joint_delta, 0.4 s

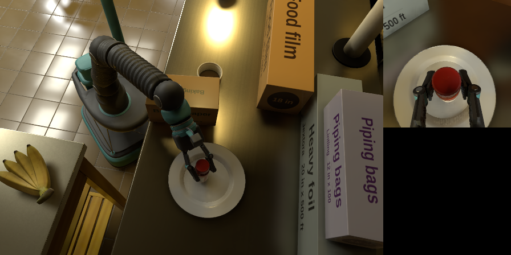R joints -8 19 56 -11 54 -166, 771 58 997, 80 -5 -60, -7 -100 0, 41. Torso joints 154. Camera 939 -105 1760, -35 25 -90, 56 83 1

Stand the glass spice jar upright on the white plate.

R500500503500498501555
